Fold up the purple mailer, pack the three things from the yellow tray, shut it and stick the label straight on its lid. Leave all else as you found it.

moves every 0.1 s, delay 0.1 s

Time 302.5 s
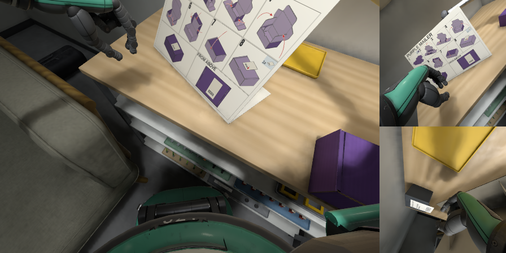C563 R550556386426503567493599487015t515526624i515568625m506544574r490540566l479539560e613537277 L467551320516598513425521438016t515469624i524438626m506438625r490460566l479461560e384551253 E493550

R492513506501499500500t500501500i500499500
R485525512502499499500t501507499i501494499m500500499r500500499l500500499
R481528515502499499500t500502500i500498500m500499500r500499500l501500500
R481524515502499500500t500505499i500495499m500500499r500500499l500500499
R482519514502499499500t501512497i501489497m500500497r500500497l500501498
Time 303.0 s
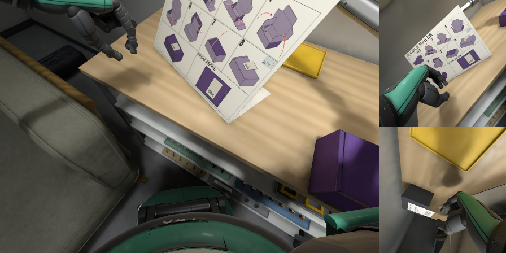C563 R543565391425502566494599490009t515529624i516564625m506543574r490540566l479539559e609540281 L467551320516598513425521438016t515469624i524438626m506438625r490460566l479461560e384551253 E493550

R482514513502499499500t500501500i500499500m500501500r500501500l500501500e484503514
R481511514502499499500t500505499i500495499m500500499r500500499l500500499
R481507514502500499500t499492502i499507502m500500502r500500502l500500501
R484505511
R489502508501501499500
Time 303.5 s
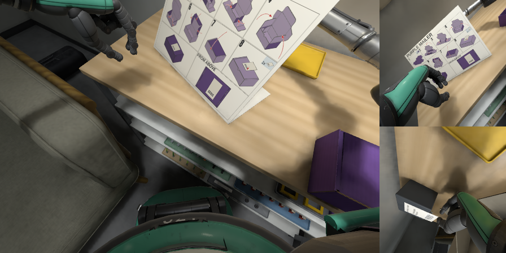C563 R533572399424501565496600494004t515533623i516561625m506544573r490540565l478539558e599544289 L467551320516598513425521438016t515469624i524438626m506438625r490460566l479461560e384551253 E493550

R495500504501500499500
Rl501499501
hold
hold
R495500504
R490500508
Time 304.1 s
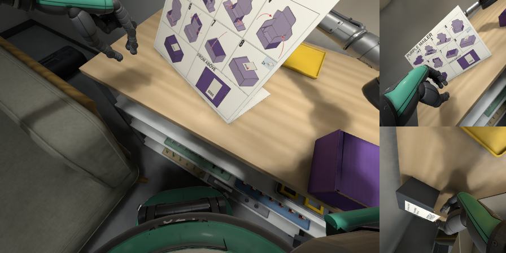C563 R531572401424501565497600494010t515529624i516564625m506544574r490540566l479539560e596544291 L467551320516598513425521438016t515469624i524438626m506438625r490460566l479461560e384551253 E493550

R487500510
R488500509
R488500509
R489500509
R489500510
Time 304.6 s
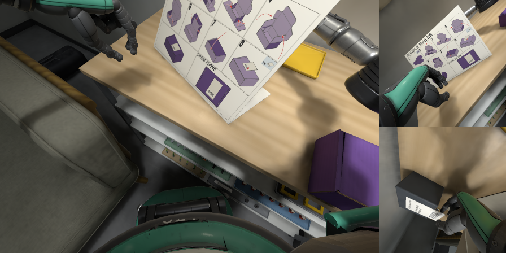C563 R525573406424501565497600494010t515528624i516564625m506544574r490540566l479539560e589544296 L467551320516598513425521438016t515469624i524438626m506438625r490460566l479461560e384551253 E493550

R489500509500499500500
R492498506
R496500502500500500500m500500501
R500500500
hold
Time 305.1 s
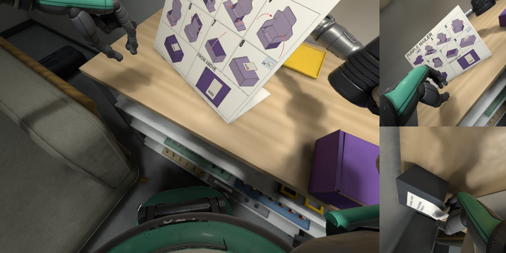C563 R521573409423501564497600494011t515528624i516564625m506543574r490540566l479539560e583544298 L467551320516598513425521438016t515469624i524438626m506438625r490460566l479461560e384551253 E493550

hold
hold
R502500498500501500500
R505500497
R506500496500501500500
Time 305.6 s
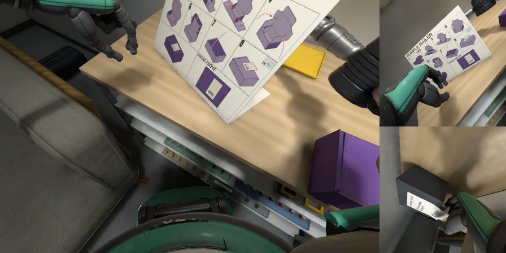C563 R521573409424501565496600495011t515528624i516564625m506543574r490540566l479539560e584544298 L467551320516598513425521438016t515469624i524438626m506438625r490460566l479461560e384551253 E493550

R505500496500502500500
R505500496
R505500497500501500500
R503499498
R501499499
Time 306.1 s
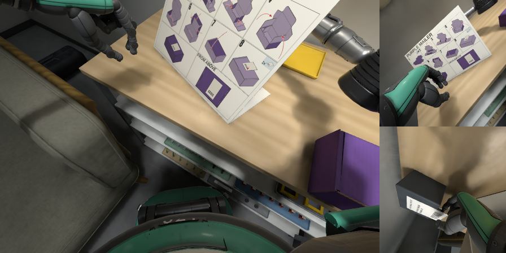C563 R524573407425501566496600495011t515528624i516564625m506543574r490540566l479539560e588544296 L467551320516598513425521438016t515469624i524438626m506438625r490460566l479461560e384551253 E493550

hold
hold
Rt500505500i500496500
hold
Rt500505500i500495500
Rt500504500i500495500
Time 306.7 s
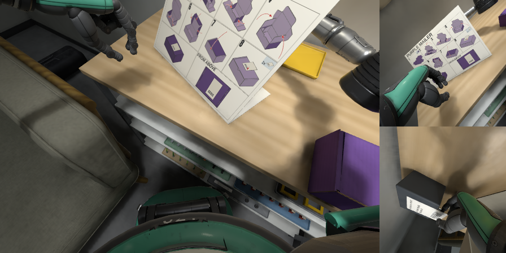C563 R524573407425501566496600495005t515532624i516561625m506543574r490540566l479539560e588544296 L467551320516598513425521438016t515469624i524438626m506438625r490460566l479461560e384551253 E493550

Rt500504500i500495500
Rt500504500i501495500
Rt500504500i501495500
Rt500504500i501495500
Rt500505500i500496500
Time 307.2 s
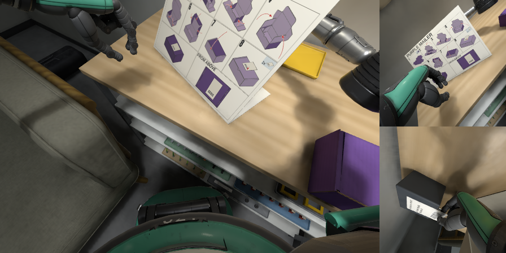C563 R524573407425501566496600495000t515538624i517554626m506543574r490540566l479539560e588544296 L467551320516598513425521438016t515469624i524438626m506438625r490460566l479461560e384551253 E493550

hold
Rt500505498i501493498m500500499r500500499l500500499
Rt501510495i502488495m500500497r500500497l500500498
Rt502514494i503484493l501500497
Ri503486494m500500497r500500497
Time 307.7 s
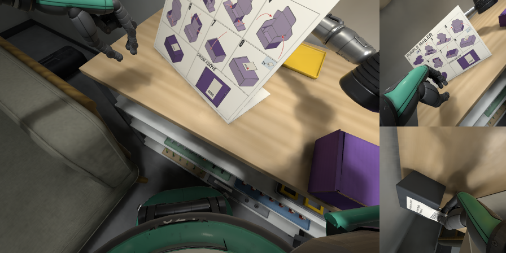C563 R524573407425501566496600495000t515540624i517551625m506544572r490540564l479539558e588544296 L467551320516598513425521438016t515469624i524438626m506438625r490460566l479461560e384551253 E493550

Rm500500497r500500497l501501497
Rt501514495m500500497r500500497
Ri500486494m500500497r500500497l500500498
Rm500500497r500500497l500500498
R500497499499500500500t501513495m500500497l500500498
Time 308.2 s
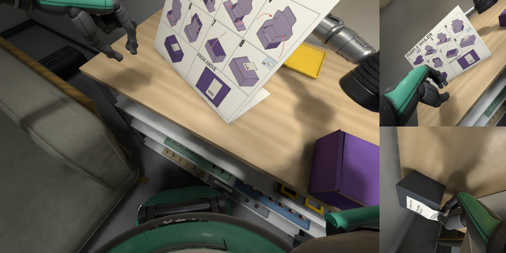C563 R524573407425501566496600495000t515541624i517551625m506544568r490540560l479539555e588544296 L467551320516598513425521438016t515469624i524438626m506438625r490460566l479461560e384551253 E493550

R499493497497500501500
R499489496496500502500m500500497r500501498l500501498
R499486496496500503500
R499485497496500503500
R499484497496500502500m500501499r499501499l500501499
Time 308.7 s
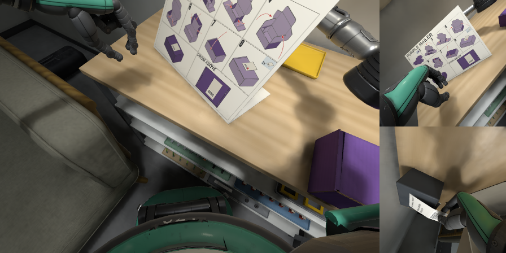C563 R524568406425503566493599489000t515541624i517551625m506544564r490541557l479540552e588543297 L467551320516598513425521438016t515469624i524438626m506438625r490460566l479461560e384551253 E493550

R500482496497500502500
R501480496496500502500e503489500
R501479496496500503500t502513495r500502499e503488501
R501478495496500503500
R501483496
